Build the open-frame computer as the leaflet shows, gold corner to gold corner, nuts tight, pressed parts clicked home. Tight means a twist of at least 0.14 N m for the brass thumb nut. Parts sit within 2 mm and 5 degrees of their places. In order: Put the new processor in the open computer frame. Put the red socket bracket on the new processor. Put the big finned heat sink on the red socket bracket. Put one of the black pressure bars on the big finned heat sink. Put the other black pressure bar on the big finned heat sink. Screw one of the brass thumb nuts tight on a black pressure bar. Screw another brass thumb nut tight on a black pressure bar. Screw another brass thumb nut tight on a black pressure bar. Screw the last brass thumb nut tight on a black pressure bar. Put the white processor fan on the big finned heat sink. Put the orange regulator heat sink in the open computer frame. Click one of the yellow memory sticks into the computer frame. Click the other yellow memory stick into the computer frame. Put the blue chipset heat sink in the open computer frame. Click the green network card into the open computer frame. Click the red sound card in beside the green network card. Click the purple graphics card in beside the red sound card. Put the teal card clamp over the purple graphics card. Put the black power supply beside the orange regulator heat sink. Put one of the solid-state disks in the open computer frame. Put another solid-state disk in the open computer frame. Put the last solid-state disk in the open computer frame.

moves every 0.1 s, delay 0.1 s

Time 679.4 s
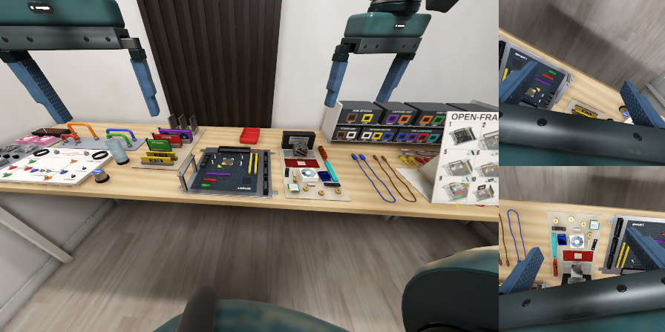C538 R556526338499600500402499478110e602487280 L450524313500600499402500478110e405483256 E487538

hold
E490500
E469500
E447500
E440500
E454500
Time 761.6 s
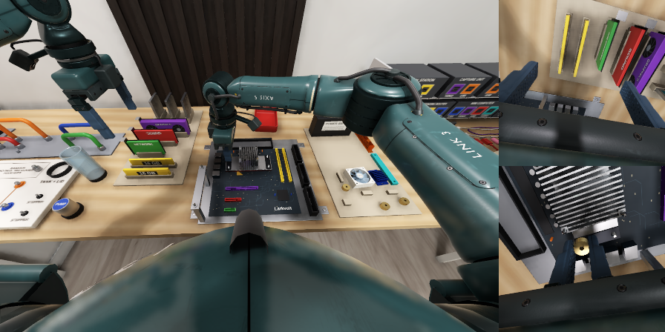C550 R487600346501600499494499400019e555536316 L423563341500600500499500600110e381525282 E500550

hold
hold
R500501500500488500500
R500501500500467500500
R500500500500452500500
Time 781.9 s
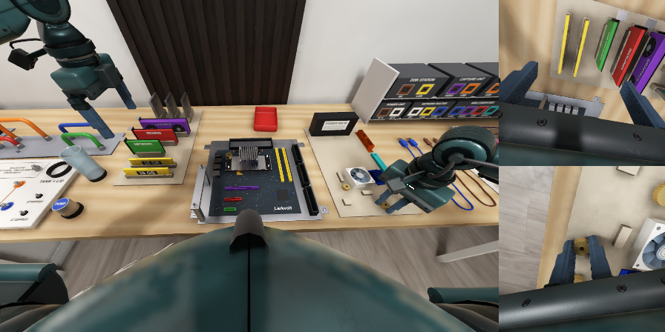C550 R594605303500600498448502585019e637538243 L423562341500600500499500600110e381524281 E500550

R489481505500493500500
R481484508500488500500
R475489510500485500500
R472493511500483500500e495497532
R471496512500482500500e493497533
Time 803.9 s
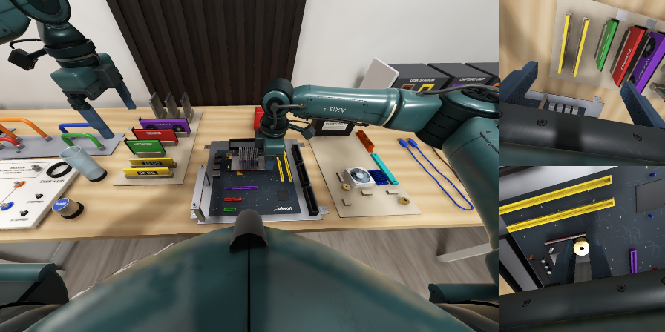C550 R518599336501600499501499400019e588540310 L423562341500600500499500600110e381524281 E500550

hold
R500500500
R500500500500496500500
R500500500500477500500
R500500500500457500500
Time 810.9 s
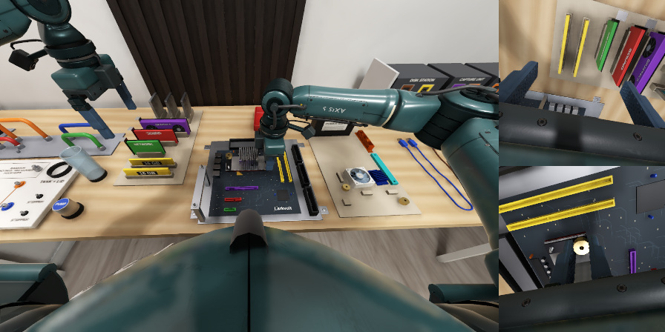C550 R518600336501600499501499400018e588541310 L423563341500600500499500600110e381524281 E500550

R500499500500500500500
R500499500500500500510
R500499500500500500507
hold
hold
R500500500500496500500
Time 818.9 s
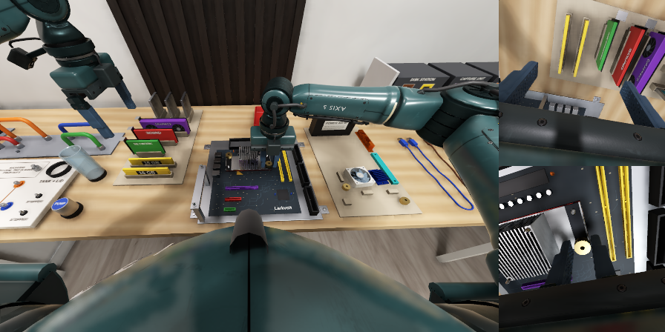C550 R518599336501600500600499500024e588539310 L423562341500600500499500600110e381524281 E500550

R501499500
R501492500
R502483499
R511479496500497500500
R523480493500494500500
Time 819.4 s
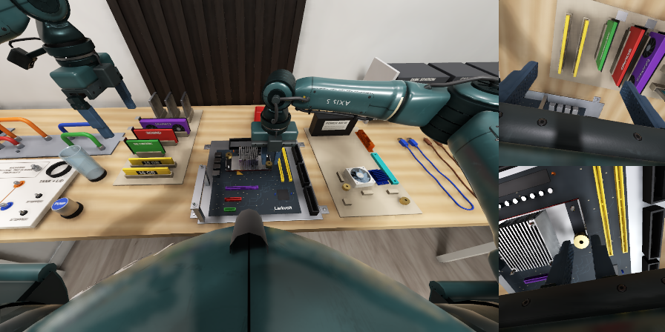C550 R519594336501600500600499501024e588538310 L423562341500600500499500600110e381524281 E500550

R536489490500490500500
R545499487500487500509
R549505485499486500500
R549506485499486500500
R548505485500487500500e538500465
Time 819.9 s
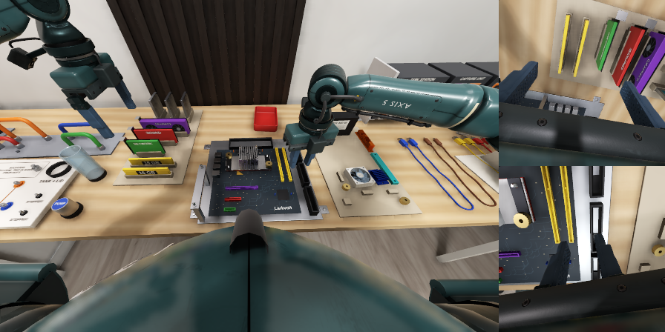C550 R541591329500600499597500522033e607536299 L423562341500600500499500600110e381524281 E500550

R548505485500487499500e535499463
R548505485500486499500e532502461
R548505485500486500500e529502457
R548505485500487500500
R548506485499487499500
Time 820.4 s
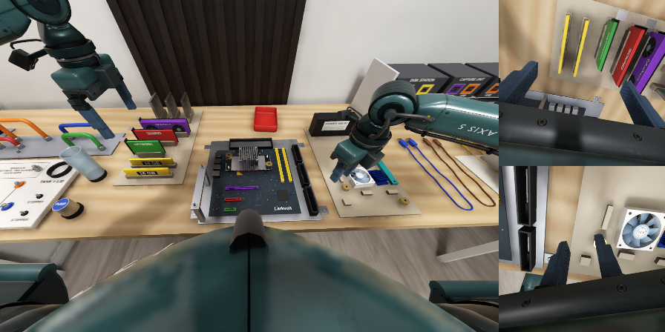C550 R568595320500600500588500547033e626537277 L423563341500600500499500600110e381524281 E500550

R548506486499486499500
R548505486500486500500
R548505485500486500500
R547505485500486500500
R541504488500488500500
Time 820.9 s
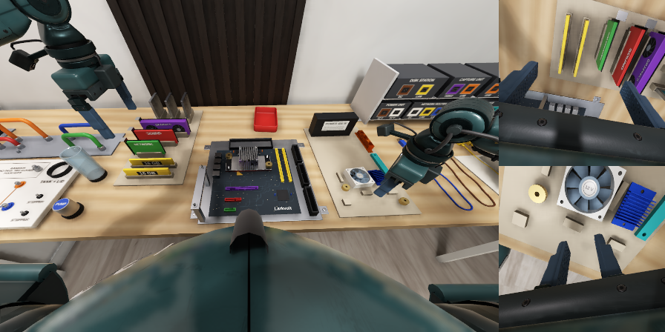C550 R595598311500600499573501568033e636538251 L423563341500600500499500600110e381524281 E500550

R533503490500490499500
R524502493500493499500
R517502495500496500500
R508501498499498500500
R502500500
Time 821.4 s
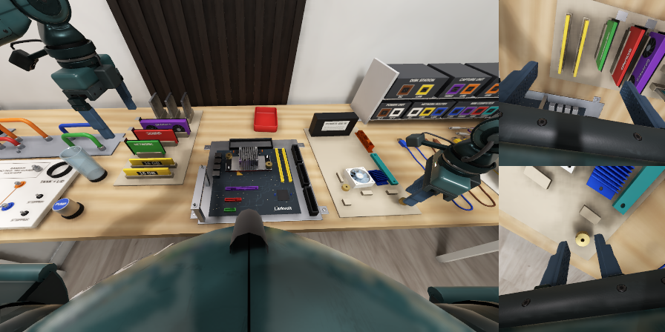C550 R609599307500600499563501578033e637537237 L423563341500600500499500600110e381524281 E500550

R500500500
hold
R500501500
R500505500
R500510500501500500500
R500514500
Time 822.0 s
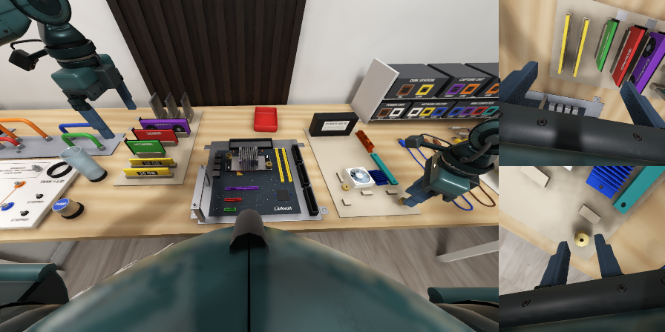C550 R610601307500600499563501578033e637537238 L423563341500600500499500600110e381524281 E500550

R500515500
R500510500
R500504500
R500501500
R500500500500500500479
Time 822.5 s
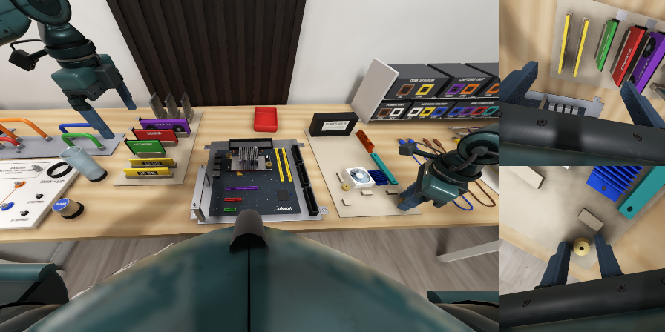C550 R610606307500600500563500578033e637538238 L423563341500600500499500600110e381524281 E500550

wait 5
R500500500500500500493
R500500500500500500504
hold
hold
hold
hold
R498491500500499500500
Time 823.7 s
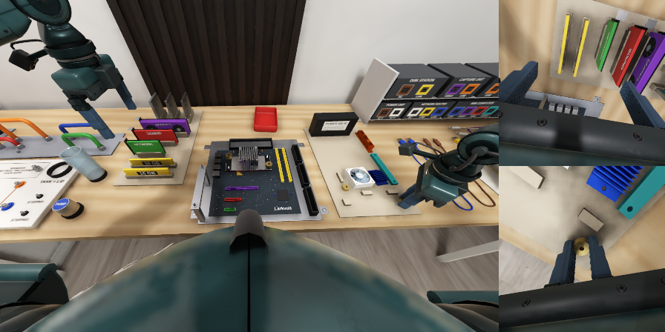C550 R610606307500600500563500578018e637538238 L423563341500600500499500600110e381524281 E500550

R495483501500497500500
R489482502500492500500
R481486504499487500500
R476489505500484499500
R474491506500482500500
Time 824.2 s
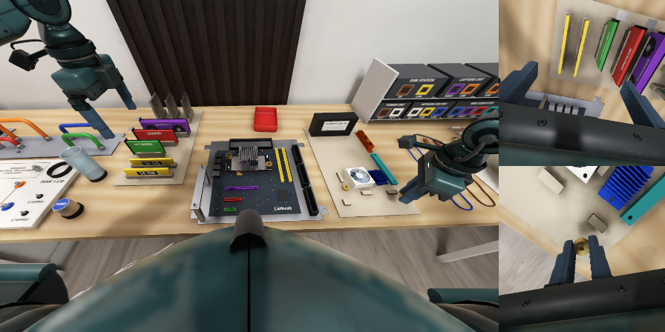C550 R605599308500600499553501585018e637538241 L423563341500600500499500600110e381524281 E500550

R473493506500481500500
R473494506500482500500
R473495506500482500500
R474496506500481500500e496498523 Le500501500
R474496506500481500500e495497524
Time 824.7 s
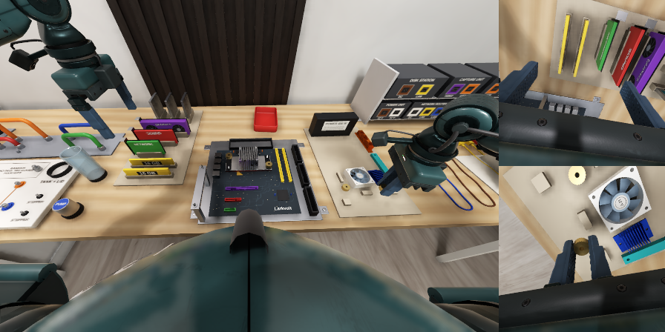C550 R590595311501600500521500598018e635538252 L423563341500600500499500600110e381524281 E500550

R473496506500482501500e493498524
R473497505500482501500e492499525
R473496505500482500500e490499525
R473496506500482500500e489498526
R474496506500482500500
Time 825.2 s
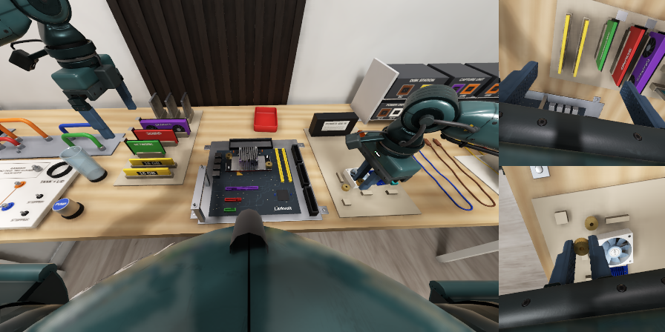C550 R575593315500600500485500599018e632537266 L423563341500600500499500600110e381524282 E500550

R474496506500481500500
R473496506500481500500
R473496506500482500500
R473496506500482500500
R473496506500482501500
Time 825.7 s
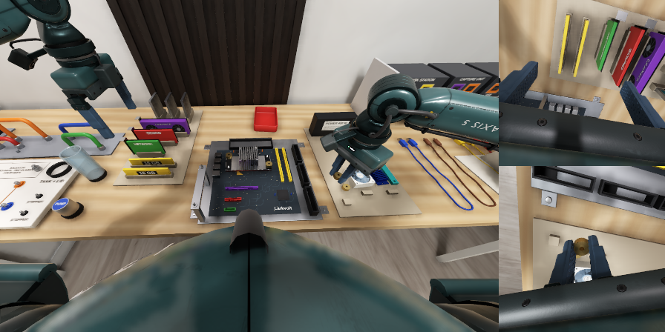C550 R560590318501600499451501587018e624536280 L423562341500600500499500600110e381524281 E500550

R474496506500482501500
R474496506500482500500
R473496506500481500500
R473496506500481500500
R473496506501482500500e478493519
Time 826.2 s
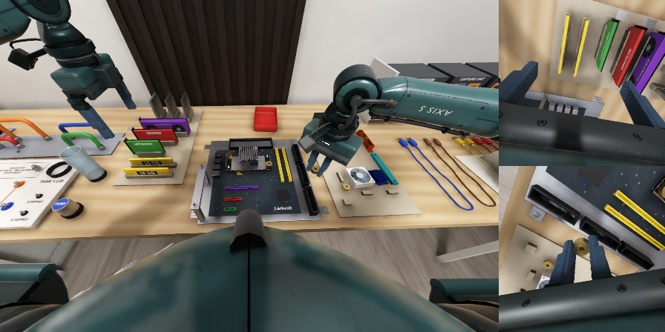C550 R545588322501600499424501564018e614535293 L423562341500600500499500600110e381524282 E500550

R473496506501482500500e478494518
R474495506500482500500
R474496506500482500500
R473497506500482500500
R473496506500481500500
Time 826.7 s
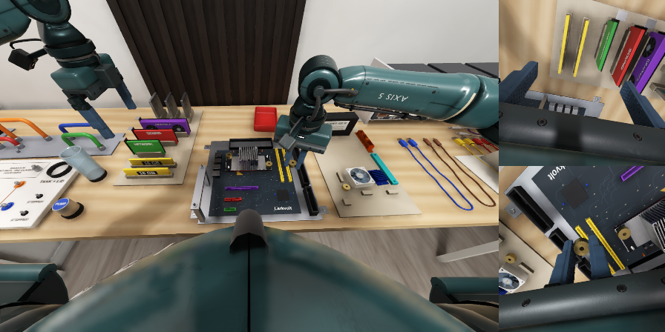C550 R530586325501600500406501534018e601533303 L423562341500600500499500600110e381524282 E500550

R473496506500481500500
R473496506500482500500
R473496506500482500500
R474496506500482501500
R474496506500482501500
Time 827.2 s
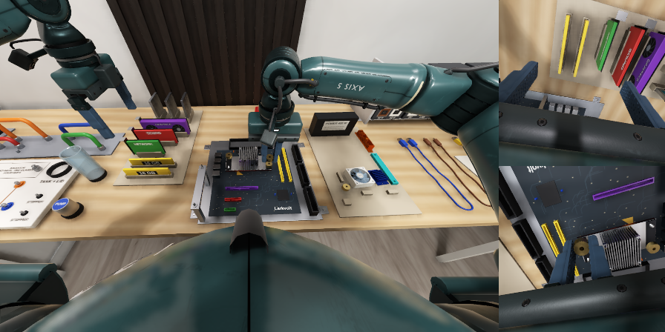C550 R515584329501600500400501499018e587533311 L423562341500600500499500600110e381524281 E500550

R473496506501481500500
R473497506501481500500
R473498506500482500500
R473500506500482500500
R473506506500482500500
